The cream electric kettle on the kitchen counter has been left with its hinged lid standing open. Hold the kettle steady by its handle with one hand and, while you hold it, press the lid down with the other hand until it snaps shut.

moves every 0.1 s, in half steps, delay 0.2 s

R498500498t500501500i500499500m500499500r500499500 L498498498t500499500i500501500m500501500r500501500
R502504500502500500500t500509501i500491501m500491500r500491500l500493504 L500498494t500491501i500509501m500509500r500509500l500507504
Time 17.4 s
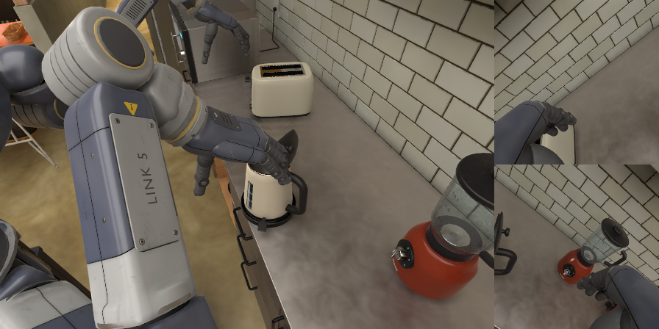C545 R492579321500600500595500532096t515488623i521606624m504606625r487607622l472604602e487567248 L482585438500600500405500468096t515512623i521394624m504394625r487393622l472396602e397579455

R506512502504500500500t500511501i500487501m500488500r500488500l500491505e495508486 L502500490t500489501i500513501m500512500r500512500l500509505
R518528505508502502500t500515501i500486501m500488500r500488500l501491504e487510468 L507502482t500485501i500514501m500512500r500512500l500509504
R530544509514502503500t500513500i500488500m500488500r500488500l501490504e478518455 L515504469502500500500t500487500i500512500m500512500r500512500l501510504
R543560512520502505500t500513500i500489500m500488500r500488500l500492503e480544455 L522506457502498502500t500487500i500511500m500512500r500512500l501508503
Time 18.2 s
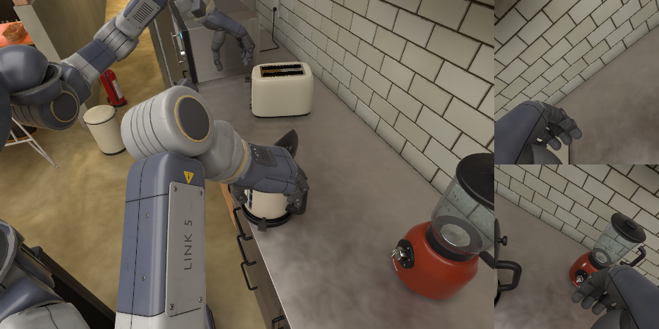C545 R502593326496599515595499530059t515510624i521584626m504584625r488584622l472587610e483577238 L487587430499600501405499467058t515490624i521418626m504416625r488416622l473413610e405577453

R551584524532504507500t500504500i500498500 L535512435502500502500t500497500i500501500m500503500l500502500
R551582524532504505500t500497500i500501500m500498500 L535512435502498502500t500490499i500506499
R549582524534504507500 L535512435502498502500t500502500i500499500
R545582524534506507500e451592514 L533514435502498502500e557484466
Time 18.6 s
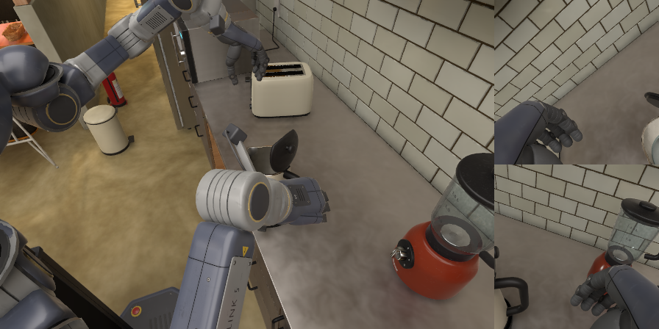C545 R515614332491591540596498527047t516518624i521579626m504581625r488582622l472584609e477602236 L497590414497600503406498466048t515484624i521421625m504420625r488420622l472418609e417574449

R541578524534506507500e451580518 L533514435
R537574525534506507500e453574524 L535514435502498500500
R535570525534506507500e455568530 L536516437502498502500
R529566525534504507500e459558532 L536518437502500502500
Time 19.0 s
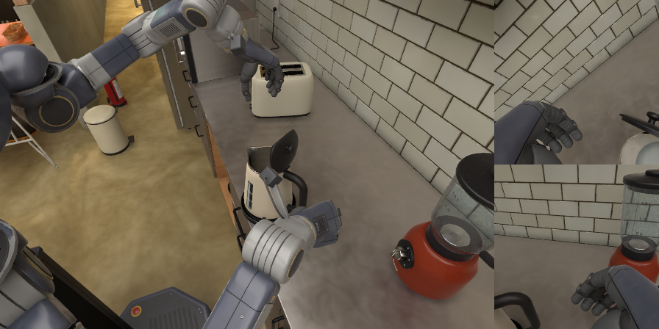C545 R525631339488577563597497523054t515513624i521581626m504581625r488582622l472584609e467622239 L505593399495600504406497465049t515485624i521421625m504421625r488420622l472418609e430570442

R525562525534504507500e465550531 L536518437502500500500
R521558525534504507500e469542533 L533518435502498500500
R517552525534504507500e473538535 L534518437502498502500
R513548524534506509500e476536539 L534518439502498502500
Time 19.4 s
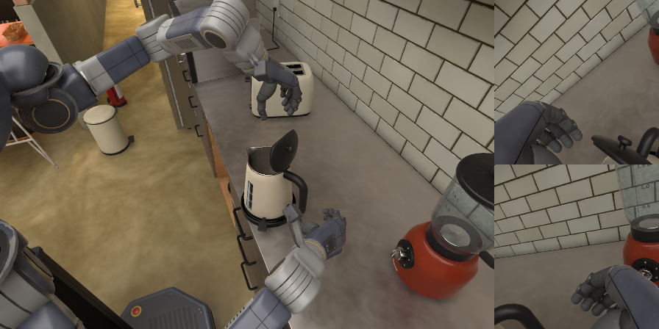C545 R532645345486557581598497519054t515512624i521581626m504581625r488582622l472584609e458635245 L513598385493600506407496464049t515485624i521421625m504421625r488420622l472418609e442569431

R507546524534506509500e474536545 L532518443
R503538522530504507500 L526514451502500500500
R501530520526504505500 L519512461
R497520516520504503500 L513510473502498500500
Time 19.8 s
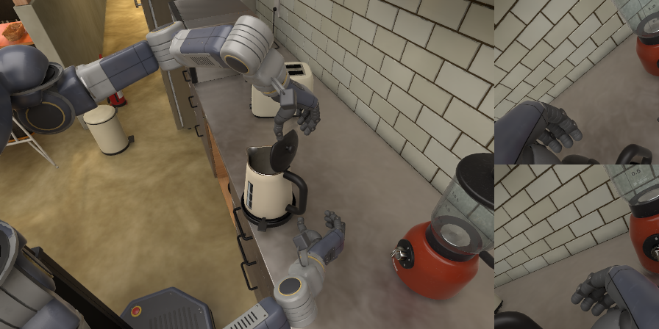C545 R535654351486534593599499516054t515512624i521581626m504581625r488582622l472584609e452644254 L521602372492599507407495463049t515485624i521421625m504421625r488420622l472418609e451569419

R494512510514502501500 L507506484
R496506504 L502502492500500500500
R496502502502500500500
hold
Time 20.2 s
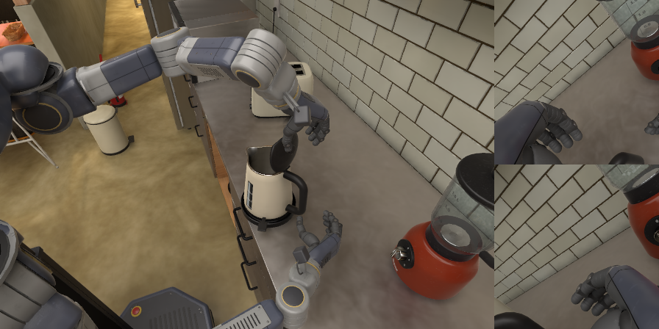C545 R535658354487520597599500514054t515512624i521581626m504581625r488582622l472584609e448648262 L525604366491599509408495462049t515485624i521421625m504421625r488420622l472418609e455570411

R498496500
L496498500
hold
R496498500
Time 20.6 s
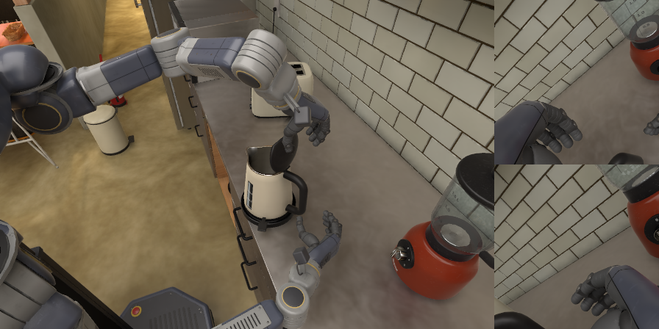C545 R535658354487520597599500514054t515512624i521581626m504581625r488582622l472584609e447648263 L525604366491599508408495462049t515485624i521421625m504421625r488420622l472418609e455570411

R494496502 L494496500
hold
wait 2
R494498508 L498502502
R491498520t500503500i500496500m500497500r500496500l500496500 L498504506502500502500
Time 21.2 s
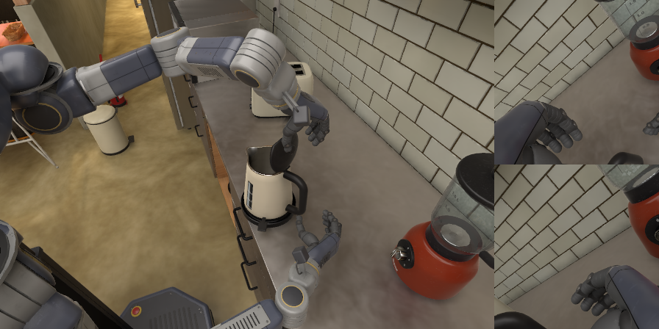C545 R535658354487520597599500514054t515512624i521581626m504581625r488582622l472584609e447648262 L524603366491599508408495462049t515485624i521421625m504421625r488420622l472418609e455570411

R486502541t500508499m500498500 L500506512502500504500
R484504555t500503500i500497500m500498500r500497500l500496500 L505510516504500506500
R484506559500500502500t500504500i500496499m500496500r500495500l500496500 L505518522506500508500
R488506553t500504500m500499500r500494500l500495500e523494515 L505524524508500508500
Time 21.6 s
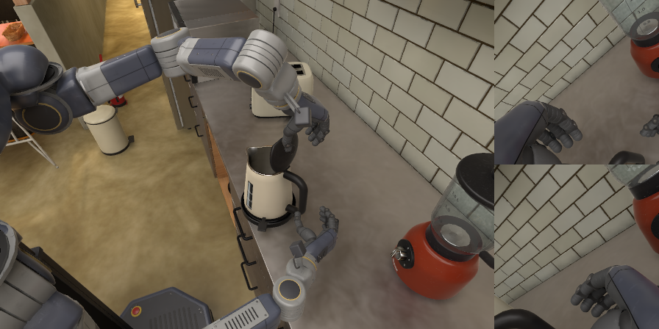C545 R533658359487520597599500514049t515515624i521579626m504579625r488579622l472581609e448649264 L525604367490599509408494462049t515485624i521421625m504421625r488420622l472418609e455570411

R491504538t501520496i500489498m500495499l500495500 L505532524510500510500
R493502524t500503500i500496500m500496500r500495500l500494500 L503536522510500512500
Rt500501501i500497501r500495500l500494500 L499536518508500510500e504508494
R498498502t499493502i500499501m500497501r500495500l500494500 L495534514508500508500
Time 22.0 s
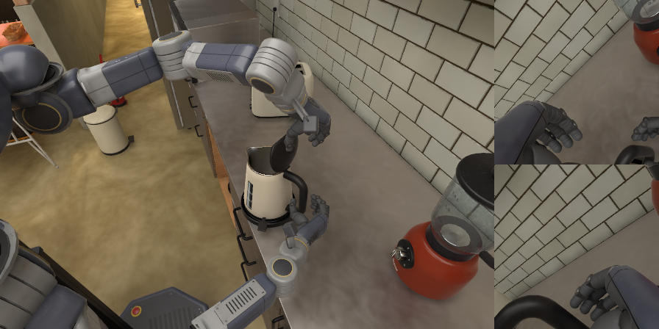C545 R531660369486519597599501514041t515520624i521575625m504577625r488574622l472577609e451648267 L526609372484598514408491462049t515485624i521421625m504421625r488420622l472418609e456572410

Ri500497501m500496501r500495500l500495500 L492528510506498506500
R496498500i500495500m500496500r500495500l500495500 L494522506504498506500
Ri500495500m500495500r500495500l500495500 L496514504504500504500
Rt500499500i500494500m500495500r500494500l500495500 L496508502
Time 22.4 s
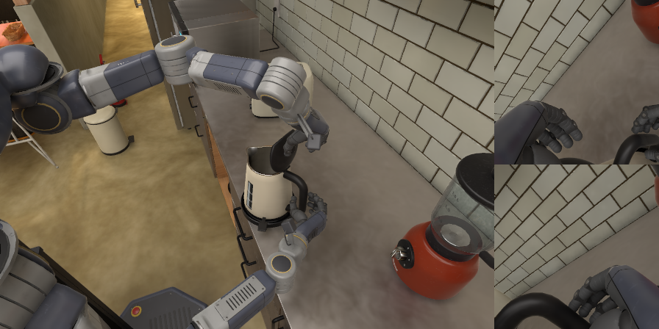C545 R531660372486519597599501514032t515523624i521569625m504571625r488568622l472569609e452648268 L526617376476595521409486460049t515485624i521421625m504421625r488420622l472418609e457574409

Ri500495500m500495500r500500499l500495500
Ri500495500m500495500r500501499l500496500
Ri500494500m500495500l501495500 L496498500
Ri500499500m500495500l501495500
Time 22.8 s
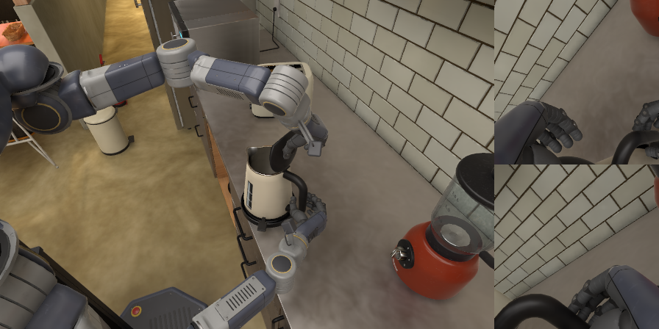C545 R531660371487519597599500514027t515522624i521562626m504565625r487564622l472562609e452648268 L525620376474594523410485460049t515485624i521421625m504421625r488420622l472418609e457575408

Rt501514497i500493497m500497498r500499500l500498500
Rt503531490i499485493m500493496r500497499
Rt505543480i499478489m500490494r500495499
Rt505540480i499478489m500489495r500495499
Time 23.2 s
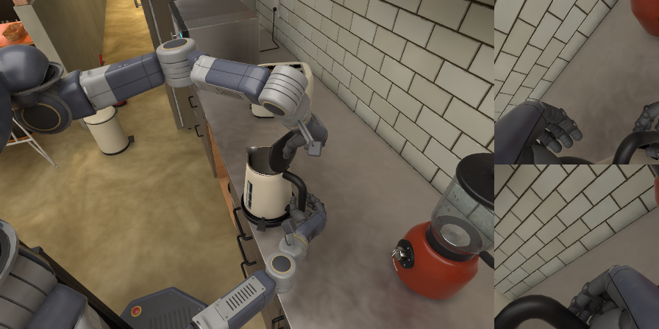C545 R531660372486519597599501514021t515524624i521559625m504561626r487565621l473557609e452648268 L525620376474594523410485460049t515485624i521421625m504421625r488420622l472418609e457575408

Rt506539481i500476489m501488495l500499500
Rm501487495r501495499l501498500
hold
Rt506539480l500498500
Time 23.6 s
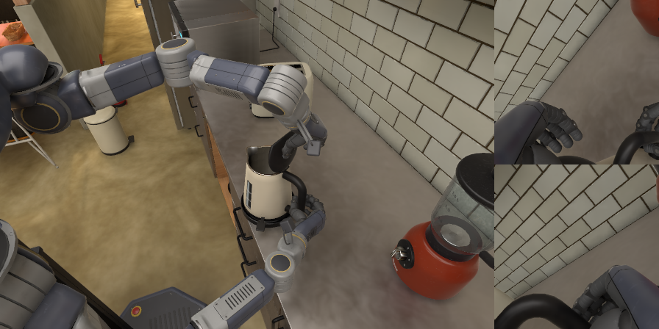C545 R530660372486520597599500514013t514531623i518558624m504560624r487563621l472558609e451648268 L525620377475594523410485460049t515485624i521421625m504421625r488420622l472418609e457575408

hold
hold
L488496506498500498500
L479496515496500494500
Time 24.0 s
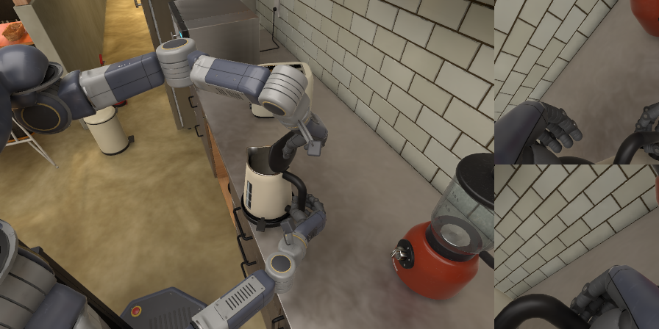C545 R531660372486520597599500514013t515530623i521557625m504559624r488562621l472557609e451648268 L525620377475594523410485460049t515485624i521421625m504421625r488420622l472418609e457575408

L467496527492502488500
L455498538487504484500
L444506546483504479500e436524599
L438518548481504475500e420532601
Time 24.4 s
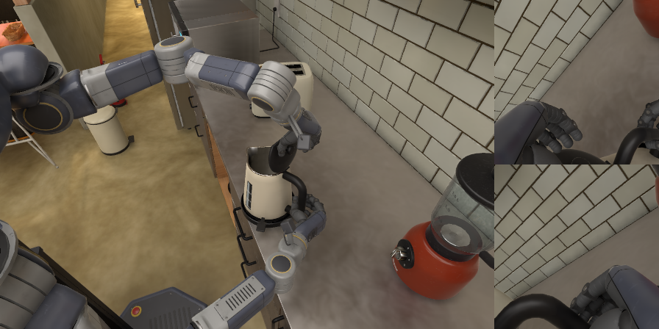C545 R531660372486520597599500514013t515530623i521557625m504559624r488562621l472557609e451648268 L523619379478595521409487461049t515485624i521421625m504421625r488420622l472418609e453576416

L444534546483504477500
Rm501489495r500495498 L453544538485502481500
L467544525487500486500
L477540515494500494500
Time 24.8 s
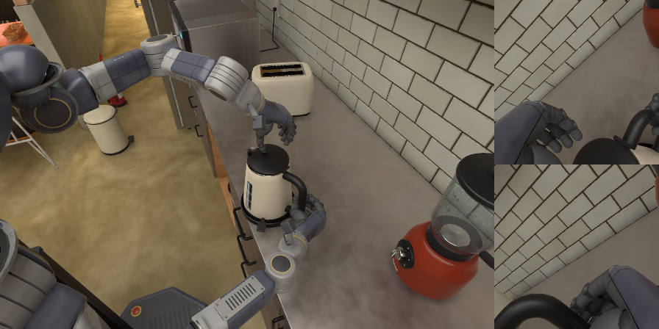C545 R531660372487520597599500514013t515530623i521557625m504559624r488562621l472557609e451648268 L510624390497600508406500465049t515485624i521421625m504421625r488420622l472418609e437583437

L486534509498500498500
L492528504
L494524502e494508502
L496522500e496506502
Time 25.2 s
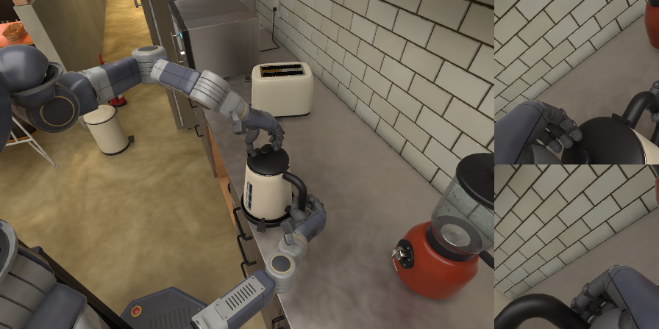C545 R531660372486520597599500514013t515530623i521557625m504560625r488562621l472557609e452648268 L505633394504600502406504465049t515485624i521421625m504421625r488420622l472418609e427592443

L496526500t499501501e498508500
L496530500t499502501e498516498
Le498516498
hold
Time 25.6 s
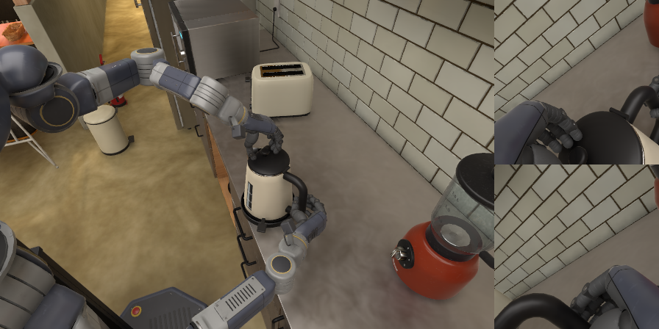C545 R531660371487520597599500514013t515530623i521557625m504560625r488562621l472557609e452648268 L505635394505600501406505465049t516484624i521420625m504421625r488420622l472418609e426593444

R494498506500498502500 Lt500505501i500503501
Rt506538481l500497499 Lt500506502
Lt500507502i500504501m500499500
Lt500508501
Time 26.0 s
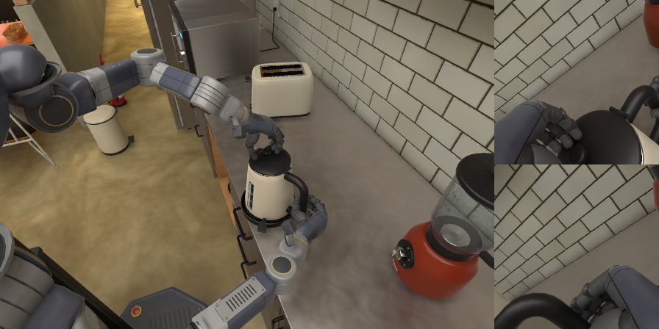C545 R531660371487520597599499513013t515531623i521557625m504560625r487562621l472557609e452647268 L506635394505600501406505465047t515482624i521419625m504421625r488420622l472418609e426593443

L492528502t500509501
Rt504529488i499482492m500491496r500496499l500498499 L492520502t500510501
Rt501511497i500494498m500497499r500499500l500499500 L490508502t500509500i499504499
Rt500499500i500501500m500501500r500501500l500501500 L490490500i499505499
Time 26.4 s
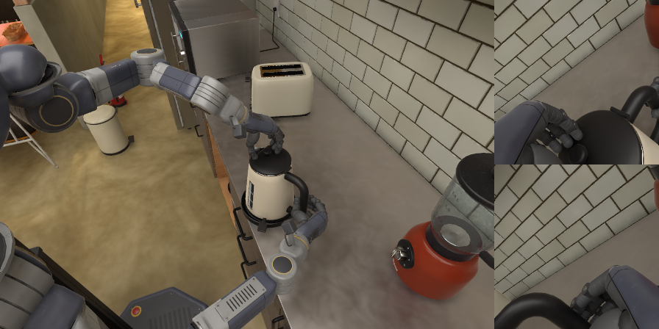C545 R531660371487520597599499514013t515531623i521557625m504560625r487562621l472557609e452647268 L506635394505600501406505465048t515482624i521419626m504420625r488420622l472418609e426593444

Rt500498500i501502500m500502500r500502500l500503500 L488468500t500494499i499504499m500501500
Rt500497500i500503500m500503500r500504500l500503500 L488444496t501479497i500506499m500504499e506468502
Rt500496500i500504500m500504500r500504500l500503500 L484436493t502468494i500510498m500508498e506462502
Rt500489500i500514500m500512500r500512500l500517500 L478432491t500498500i500498500m500501500e504462502
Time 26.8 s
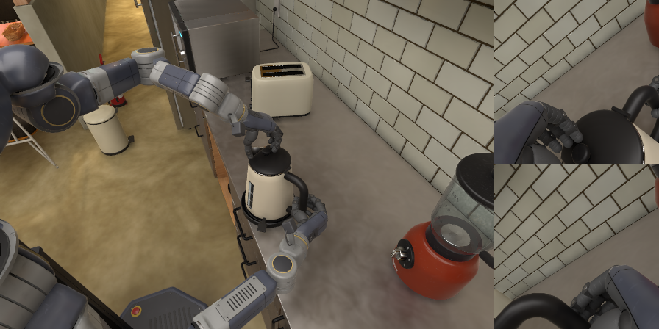C545 R531660371486520597599500514016t515529623i521558625m504561625r487563621l472557609e452648268 L505633394504600501406504465055t515492625i521423625m504420625r488420622l472418609e426592444

R498498492t500482501i500522500m500518500r501514501l501529499 L470436489t500513502i500493501m500497501e500466504
R499496482i500520500m500518500r500514500l502524499 L463440487t499518503m500495501e500470502
R505490462i500512500r500510500 L459450484e500476502
R506484444l501502500e494498490 L459460484e496478502
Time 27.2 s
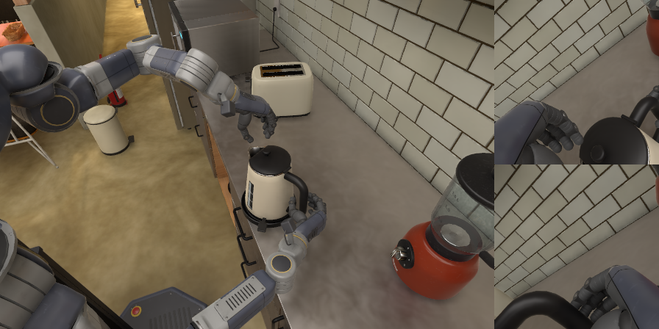C545 R531660371486520597599500514039t514518623i521572625m504573625r487575621l471575610e452648268 L500618393504600502406504465038t515477624i521424625m504423625r488420622l472418609e426584444

R507476430e487500468 L461472485e496484502
R509468422e488498460 L467480487e498490502
R507468428 L478488491e500496500
R506470444 L488494494e500496500
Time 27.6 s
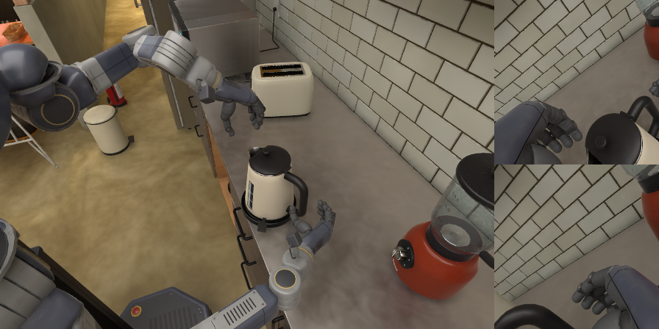C545 R532656360486520597599500514060t514509624i521584625m504584625r487584621l473588609e448648263 L492609389504600502406504465050t515485624i521421625m504421625r488420622l472418609e426579445

R503478464 L492498498
R501486478
R500492490
hold
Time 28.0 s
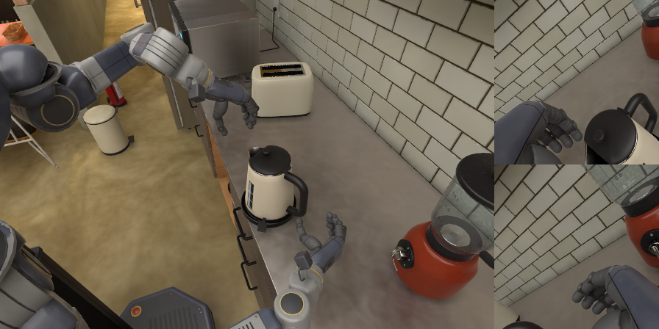C545 R534651347486520597599501514060t514509624i521584625m504584625r487585621l473587609e446647257 L488607388504600502406504465050t515485624i521421625m504421625r488420622l472418609e425578445

hold
hold
R498498500
L500500498
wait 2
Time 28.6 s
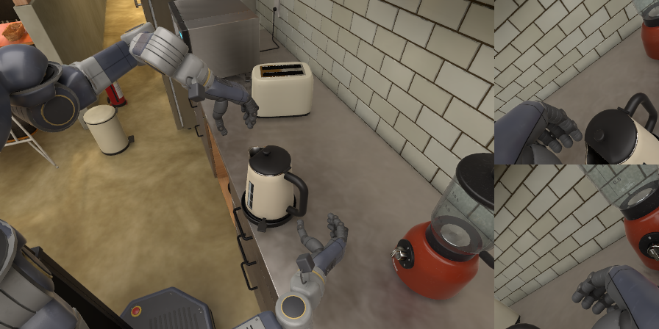C545 R534650346486520597599501514060t514509624i521584625m504584625r487585621l473587609e446647257 L489607388504600502406504465050t515485624i521421625m504421625r488420622l472418609e425578445

hold
hold
hold
hold
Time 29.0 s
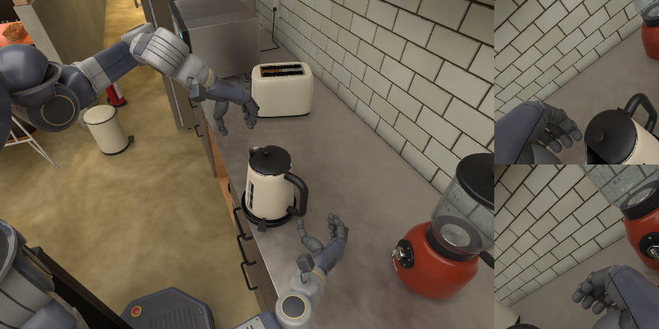C545 R535650346486520597599501514060t514509624i521584625m504584625r487585621l473587609e446647257 L489607388504600502406504465050t515485624i521421625m504421625r488420622l472418609e426578445

hold
hold
hold
hold
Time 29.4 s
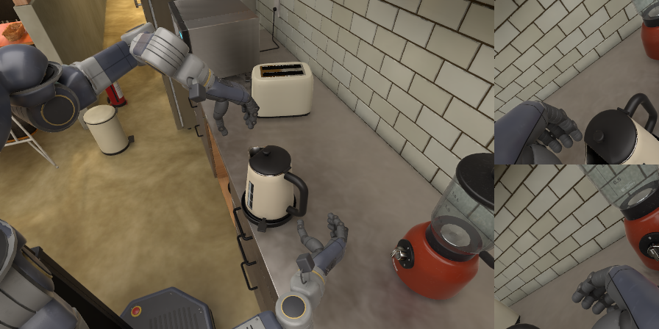C545 R535650346486520597599501514060t514509624i521584625m504584625r487585621l473587609e446647257 L489607388504600502406504465050t515485624i521421625m504421625r488420622l472418609e426578445

done
